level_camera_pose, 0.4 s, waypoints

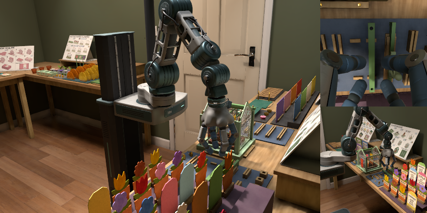R 187 457 853, 6 100 -4, 15 -5 -99, 39, tips 0 -29 157, 29 0 157, 0 29 158, -29 0 157. Base. Camera 552, -1 32 95, 100 4 0
R547614463506600496515495401039t500500500i500500500m500500500r500500500 B500500500

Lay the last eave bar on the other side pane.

R547633463506600496515495401039r500500499
